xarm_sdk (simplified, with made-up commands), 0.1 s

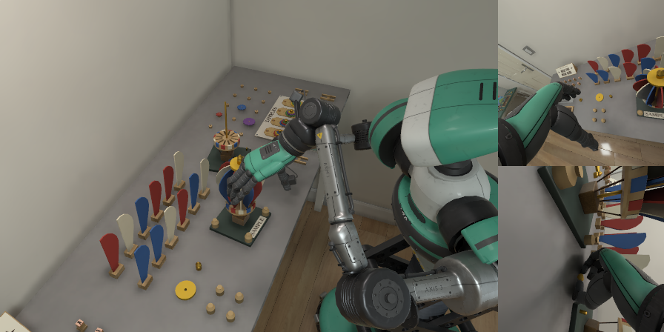R 521 -376 2, 40 -49 -77, 78 63 0, 6, tips 17 32 107, 18 62 108, 6 43 74, -10 41 66, -22 39 60. L 500 -16 343, 0 0 -100, -100 0 0, 96, tips 15 12 123, 21 -106 124, 4 -106 125, -13 -107 122, -28 -104 102. Base. Camera 616 592 975, -11 -73 -68, -99 15 0
right.set_servo_cartesian([521.3, -376.0, 1.8, 179.6, 39.5, 128.6])
right.set_gripper_position(54)
right.move_thumb(17.2, 31.6, 106.9)
right.move_index(17.7, 62.3, 108.1)
right.move_middle(6.3, 43.1, 74.0)
right.move_ring(-9.7, 40.6, 65.7)
right.move_little(-21.5, 38.9, 59.7)
left.set_servo_cartesian([499.6, -15.7, 343.0, 179.9, 0.0, -89.9])
left.set_gripper_position(850)
left.move_thumb(15.1, 12.0, 123.1)
left.move_index(21.1, -105.7, 124.2)
left.move_middle(4.0, -106.2, 125.3)
left.move_ring(-12.5, -106.9, 121.6)
left.move_little(-28.1, -104.4, 102.2)
base.move(0.0, 0.0, 0.0)

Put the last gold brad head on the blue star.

right.set_servo_cartesian([521.5, -376.1, 1.3, 179.6, 39.6, 128.6])
right.set_gripper_position(27)
right.move_thumb(17.1, 32.2, 106.8)
right.move_index(18.8, 57.3, 108.1)
right.move_middle(5.7, 43.0, 74.1)
right.move_ring(-9.8, 40.8, 65.8)
right.move_little(-20.5, 39.0, 59.7)
left.set_servo_cartesian([499.5, -15.8, 342.9, 179.9, 0.0, -89.9])
base.move(0.0, 0.1, 0.0)
